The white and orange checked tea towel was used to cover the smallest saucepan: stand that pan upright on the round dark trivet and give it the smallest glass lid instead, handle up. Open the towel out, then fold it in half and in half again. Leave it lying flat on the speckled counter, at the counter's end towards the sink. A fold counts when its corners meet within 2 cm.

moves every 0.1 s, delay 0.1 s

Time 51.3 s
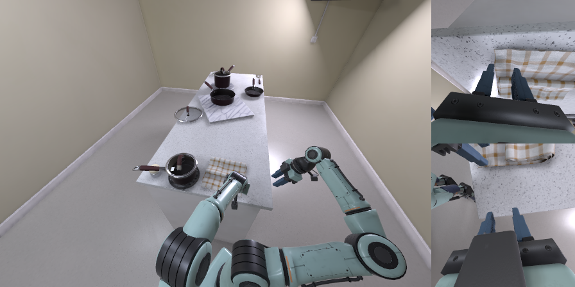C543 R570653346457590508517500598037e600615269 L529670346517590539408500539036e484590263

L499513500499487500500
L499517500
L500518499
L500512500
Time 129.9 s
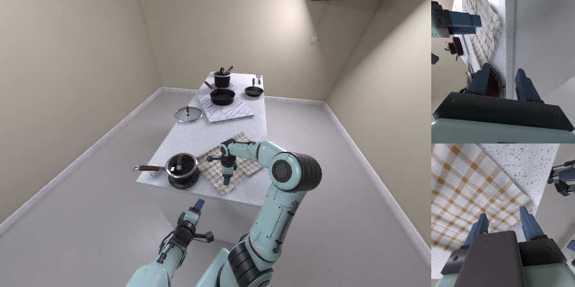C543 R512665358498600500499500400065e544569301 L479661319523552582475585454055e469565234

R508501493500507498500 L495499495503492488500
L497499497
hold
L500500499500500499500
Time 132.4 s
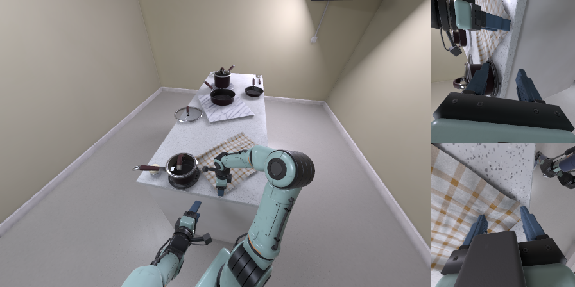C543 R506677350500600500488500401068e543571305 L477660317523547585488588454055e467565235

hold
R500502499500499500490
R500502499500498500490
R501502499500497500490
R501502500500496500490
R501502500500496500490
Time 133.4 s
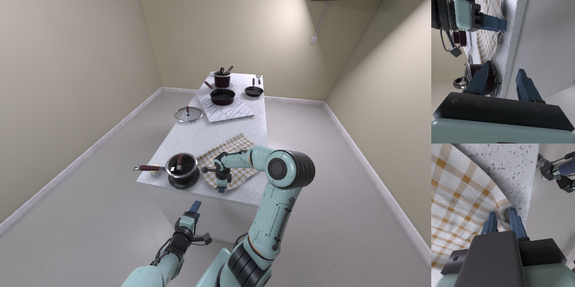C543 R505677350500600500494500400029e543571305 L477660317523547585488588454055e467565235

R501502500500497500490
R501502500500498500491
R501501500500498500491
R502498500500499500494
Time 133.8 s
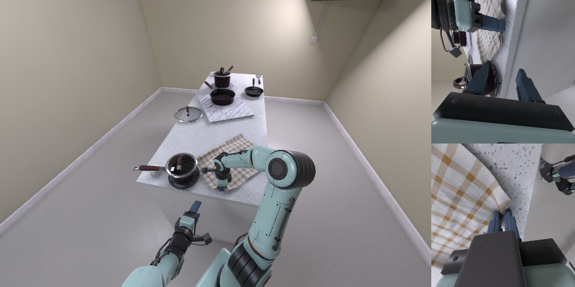C543 R505677350500600500498500400012e543571305 L477660317523547585488588454055e467565235

R503494501500500500494
R505487501e481487485
R505481502e457479475
R504482502e450479475
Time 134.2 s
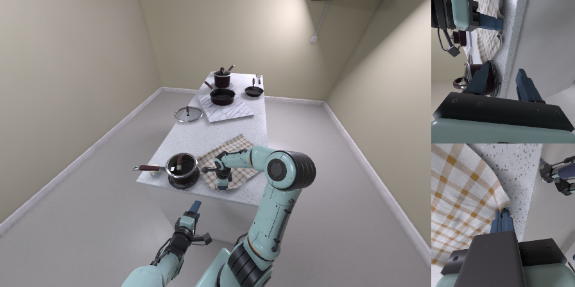C543 R506674350500600500498500400003e537567301 L477660317523547585488588454055e467565235

R503485503e458486480
R502491502
hold
hold
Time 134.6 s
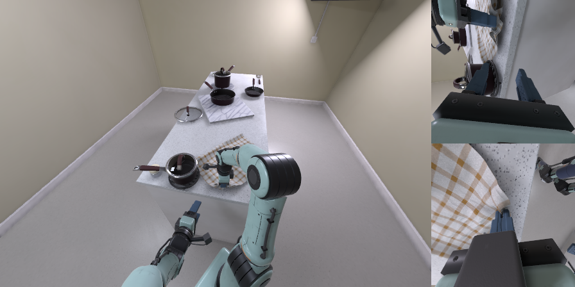C543 R508669351500600500498500400003e527564295 L478660317523547585488588454055e468565235

hold
hold
hold
hold
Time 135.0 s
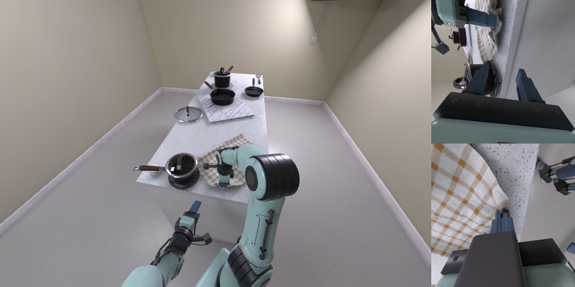C543 R508669351500600500498500400003e527564295 L477660317523547585488588454055e467565235

hold
R506500498500499500500
R512500497500497500500
R523499494500495500500
R531499492500493500500
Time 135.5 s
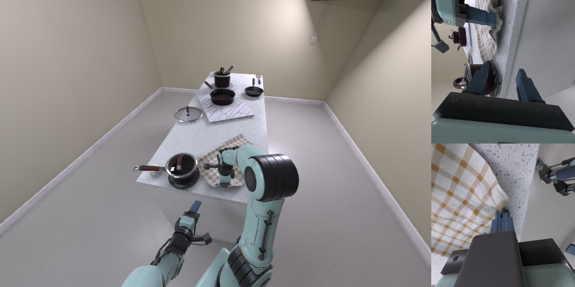C543 R510669350500600500500500400003e525563293 L477660317523547585488588454055e468565235

R537498491500492500500
R538498490500491500500
R538498489499491500500
R538498488499491500500e492498493
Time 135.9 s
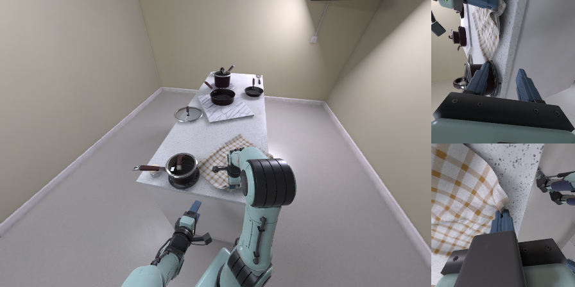C543 R520669347500600500508500400003e523562290 L477660317523547585488588454055e467565235

R537499486499491500500e489499495
R536499484499491500500e485499496
R534499480498491500500e486500498
R532499477497490500500e486501499
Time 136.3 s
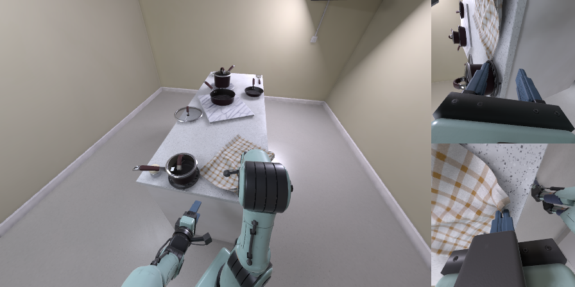C543 R533668343499600499518499402003e519561288 L477660317523547585488588454055e467565235

R530499474496490500500e486501501
R528500472495490500500e486502502
R526500470495490500500e486503504
R525500469495490500500e487504506
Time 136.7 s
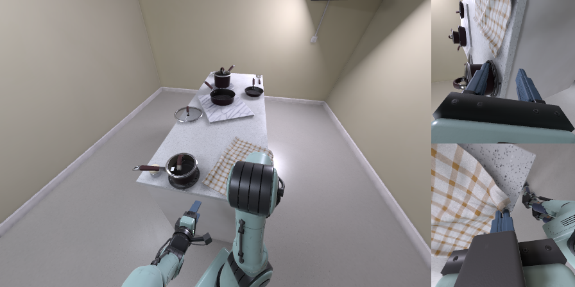C543 R544668333499600494531495405003e513562288 L477660317523547585488588454055e467565235

R525500469495490501500e487504508
R524500470495491501500e489505510
R520500475495492501500e493505509
R515500481496494500500e496503507
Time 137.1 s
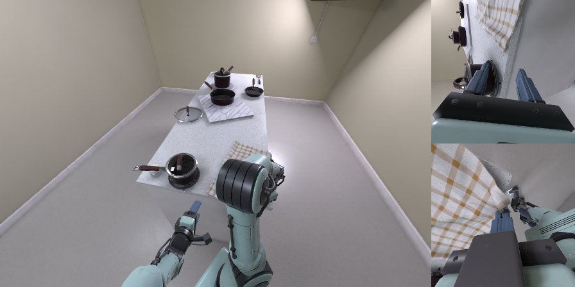C543 R552668324499599489540491409003e510563290 L477660317523547585488588454055e468565235

R508500489e498502504
hold
hold
R500500500
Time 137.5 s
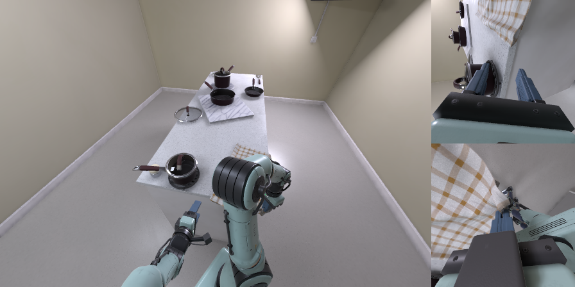C543 R556668319500599486545488411003e509563292 L477660317523547585488588454055e468565235

hold
hold
R500499500498499502500 L502503502502501499500
R500499500496499505500e509502509 L506506505505502498500
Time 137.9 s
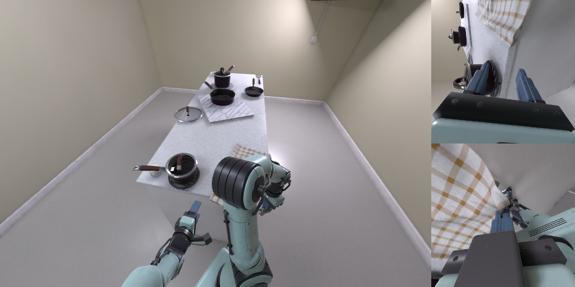C543 R556668319500599486545487411003e509563292 L477660317523547585488588454055e468565235

R500498501492499509500 L511512509509504497500
R500497501488500513500e529504519 L515516512513506496497
R499497501486500515500 L517519513515507495500
R500496500485500516500 L517520513516508494500
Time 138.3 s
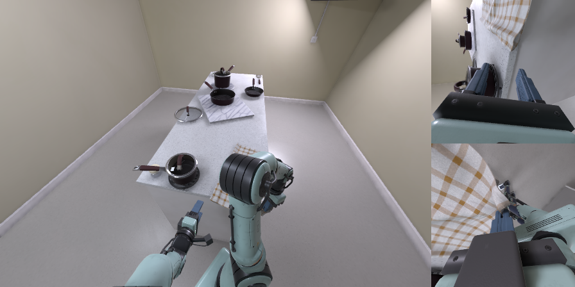C543 R556667319489596476547484413003e518564297 L481664320529537588489593465052e471573248

R499496501486500516500 L518520513516508494500e508547552
R500496500486499516500 L517519513516508494500e507548547
R499497501488500513500 L515516511513506495500
R500498500491500510500 L510512508510504496497
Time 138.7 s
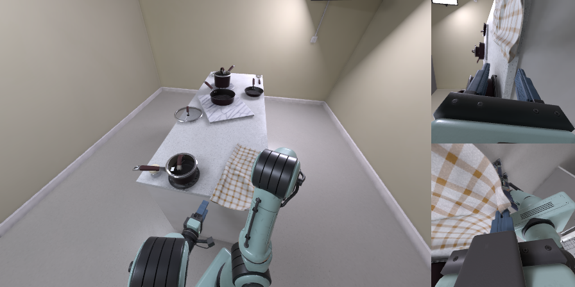C543 R555666319472587460551479417003e540566298 L487671325539518590493598484052e474589264

L506506504506502498497
hold
hold
hold
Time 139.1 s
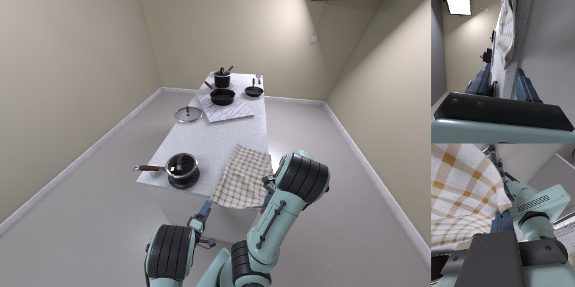C543 R555666319466583456552477418003e546568297 L489673326542510590495599491049e474593268

hold
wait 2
R500500500500500502500 L502501506500500500497
R500500500501501504500 L506502512500500500494
R500500500501501506500 L509502518
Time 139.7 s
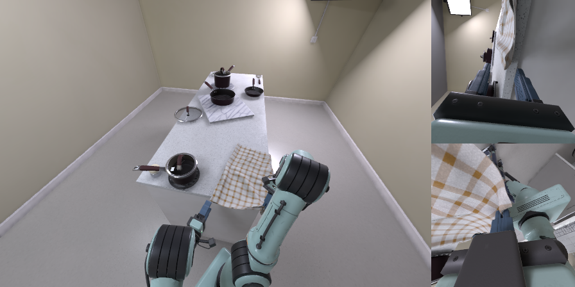C543 R555666319465583456552478418003e547568297 L490674327542510590495599491043e474593268

R501500500502502507500 L511503520500500500497e507504502
R500500500502502507500 L511502520e508505502
R500500500502502506500 L510503518e507505502
L507501512e504503501
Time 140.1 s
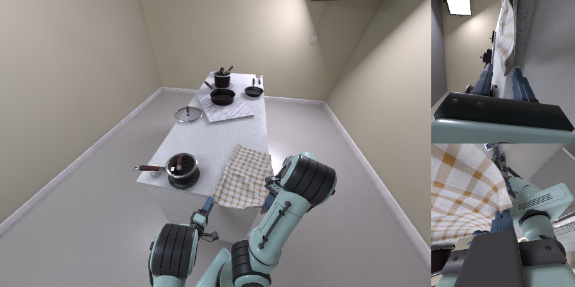C543 R555666319458581458552484416003e550569296 L493674334542510590495599491040e476595269

Le502501500
hold
L500500500500500500487
hold
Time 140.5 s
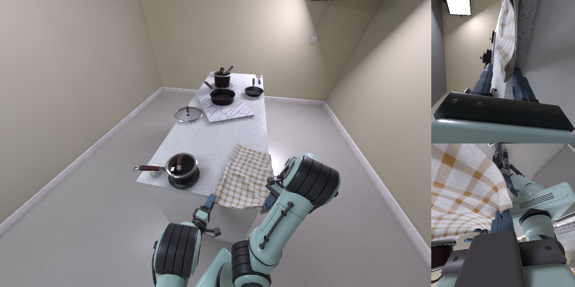C543 R555666319456580459552486416003e551569296 L495675336542510590495599491040e477595269

hold
hold
L499500500500500500487
hold
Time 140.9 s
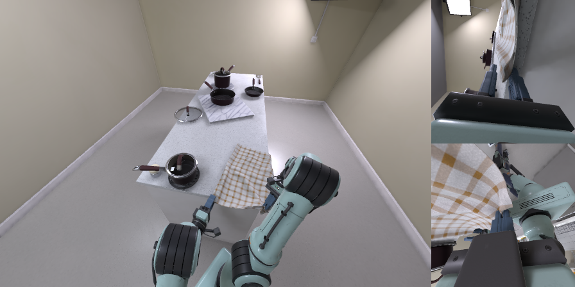C543 R555666319456580459552486416003e551569296 L495675336542510590495599491014e477595269

L499500500500500500486
L500500500
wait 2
R500499500 L500499500
R500496501501501502500 L500495500498501500500
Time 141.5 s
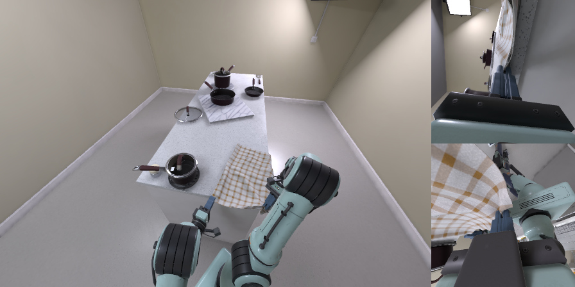C543 R555666319456580459552486416003e551569296 L494675336542510590495599491003e477595269

R500492502503501504500 L499489500497501501500
R500484503505503507500 L498478500494501502500
R500477503508504510500 L498468499492501503500e494461469
R499472504510505512500 L497461499490502503500e491455461
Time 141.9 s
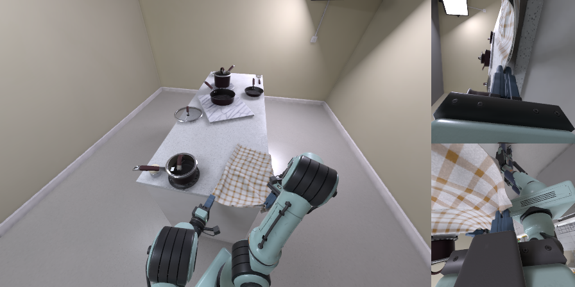C543 R555661320450579465550493414003e548568296 L494669336543516589494599485003e475587263

R499472505511505512500 L497460499490502503500e489457458
R500477504509505510500 L497467500492502503500e489467465
R500483503506503507500 L498477500494501502500
R500491501503502504500 L499487500
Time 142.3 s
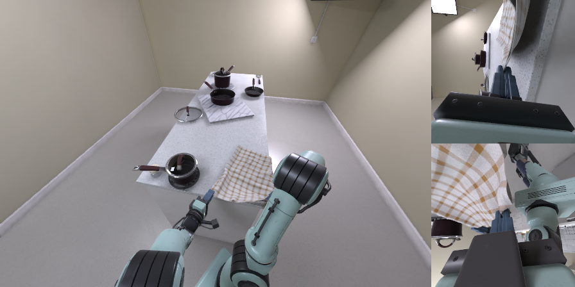C543 R555653322439575476545509411003e544567296 L493657336544526586490596476003e472575251

R500496501
R500499500500500501500
R500500500
hold
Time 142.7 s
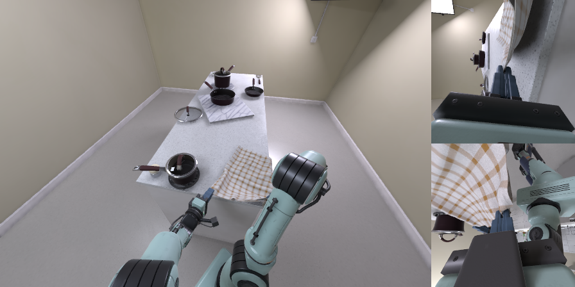C543 R555652322437574477545511411003e544567296 L493655336544527586490596475003e471574249

hold
hold
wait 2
L500501500e485499500
Le470500501
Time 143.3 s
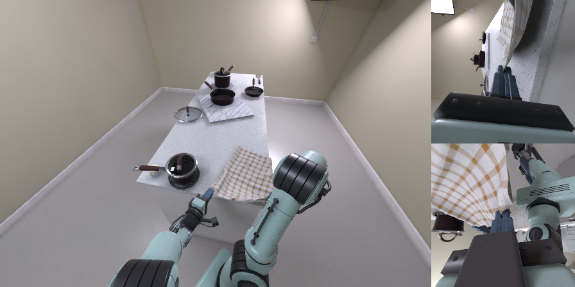C543 R555652322437574477545510411003e544567296 L493655336544527586490596475003e471574249

Le458501501
Le456502500
Le457504500
Le458507500
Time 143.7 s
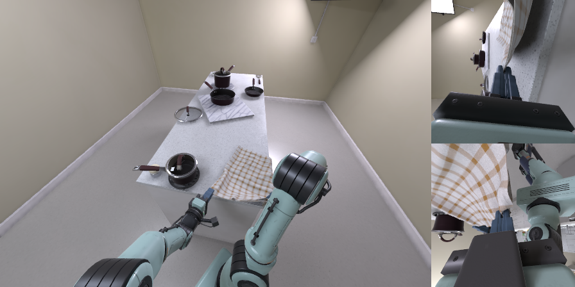C543 R555652322437574477545510411003e544567296 L493656336544527586490596475003e456575250

Le459509500
Le460511500
Le462513500
Le463515500
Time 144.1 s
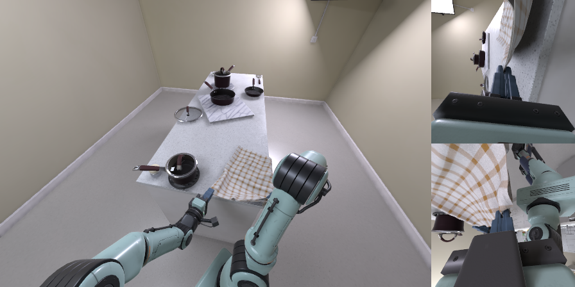C543 R555652322437574477545510411003e544567296 L493655336544527586490596475003e443578250

Le463517501
Le464519501
Le465520500
Le466523500
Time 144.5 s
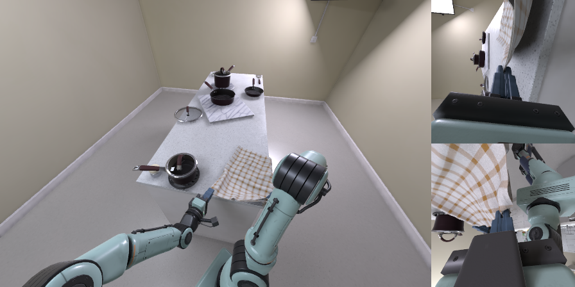C543 R555652322437574477545510411003e544567296 L493656336544527586490596475003e430584251

L500500500e467525500
Le468526500
Le476520500
hold
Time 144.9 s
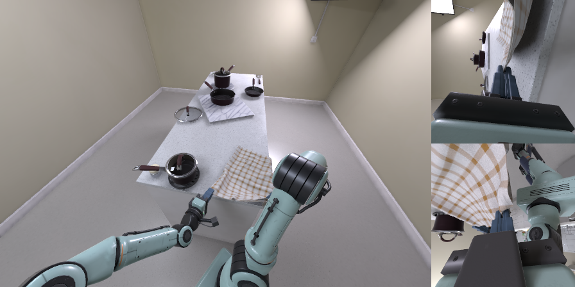C543 R555652322437574477545510411003e544567296 L493655336544527586490596475003e420593251

hold
hold
Re504500496
Re507499493
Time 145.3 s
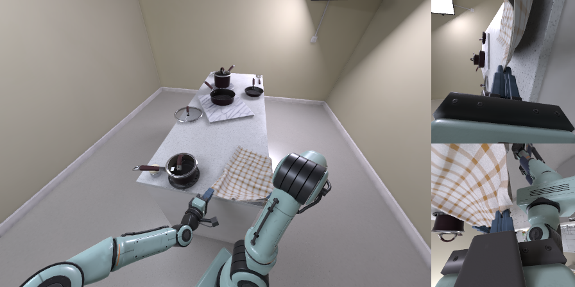C543 R555652322437574477545510411003e544567296 L493655336544527586490596475003e419594251

Re512499487
Re519499480
Re527501473
Re533503468
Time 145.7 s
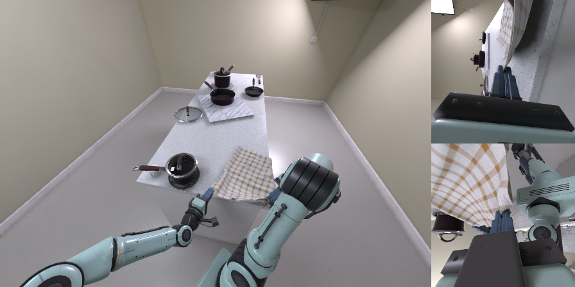C543 R555652322437574477545510411003e549566290 L493656336544527586490596475003e419594251

Re537506466
Re538510467
Re538514469
Re538517470
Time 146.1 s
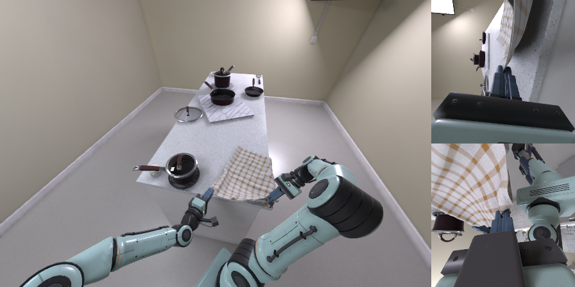C543 R555652322437574477545510411003e562569279 L493655336544527586490596475003e419594251

Re538521472
R500500500e538524474
Re537527475
Re536531479
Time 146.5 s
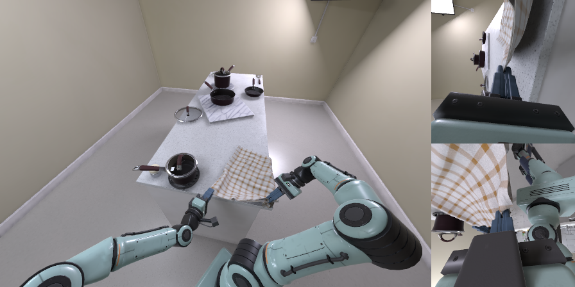C543 R555652322437575477545510411003e572575272 L493656336544527586490596475003e419594251

Re535534481
R500497500500500501500e527528484 L500497500499501500500
R499491501502501502500e517516488 L499490500498501500500
R497481503504502503500e504505488 L496478501497503500500e500491493
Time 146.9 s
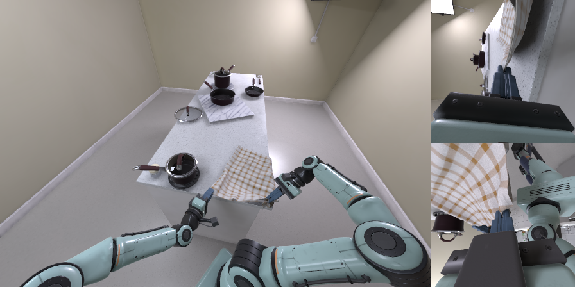C543 R555651322437574478544511411003e584586264 L492654336545528585489596474003e418593250

R496468505507503505500e498499483 L494466501495504499500e499478474
R497455505510504506500e495496479 L494451500494506499500
R496446504512505507500e493496476 L494441498493505499500e506467459
R496441503513505506500e492496476 L494435498494504500500e509468459
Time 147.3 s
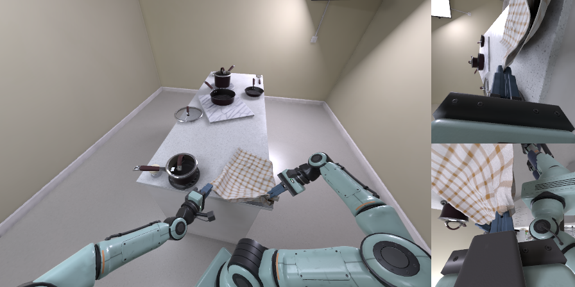C543 R554638324432572488539523411003e583586257 L491641336549533581489594469003e418584241

R494440503512504505500e491495477 L493434499495502500500e514470461
R494440501512504504500e492496480 L494433499496501499500
R494439500512503504500 L495431499496500499500
R494440501512503504500 L494433500496500499500e521477472
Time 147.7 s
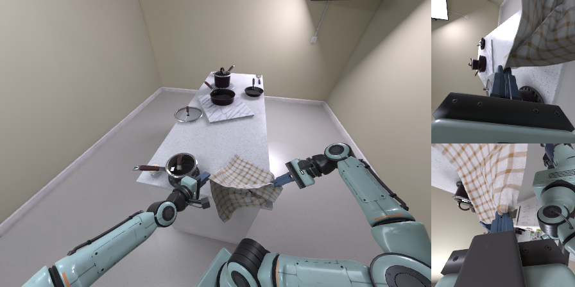C543 R552618324428569502534538414003e580584250 L488618336551537578489593464003e423574228

R493440501512503503500e496499489 L494434500496500499500e522482476
R495440500512504504500e497500491 L494434498496500500500e520487481
R496439498513504504500e496497494 L496431497497500500500
R494440500512504504500e493494497 L494432499496499500500e509490494
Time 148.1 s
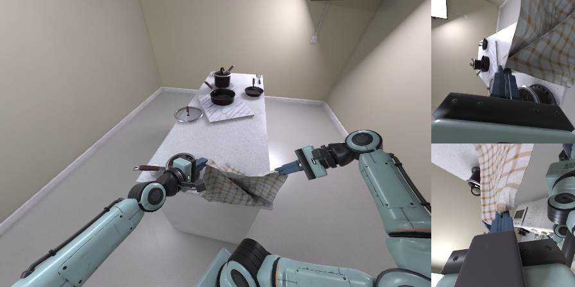C543 R550599324426566513529549418003e578583247 L487597336551540576489591460003e428569222

R492440502512503503500e492492500 L492434501496499499500e516493500
R492444501511503503500e492492502 L491438500496500499500e512499501
R495448497510502503500 L494442495497500499500e517498505
R494459488507501504500 L494453486498500500500e509498499
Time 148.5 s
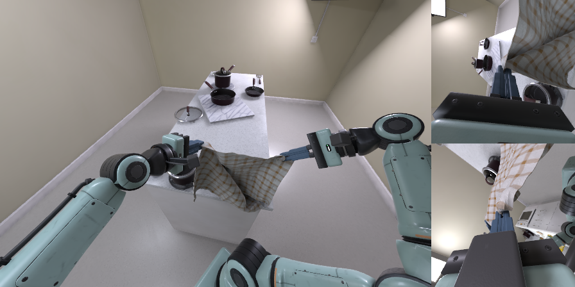C543 R548577324425560526524562426003e575580246 L484573335551543574490589456003e435566221

R487474479502499503500 L487471479
R483495475498498502500 L482494476498500500500
R485514474496498501500 L484514475
R492532481496498499500 L492531481498500500500
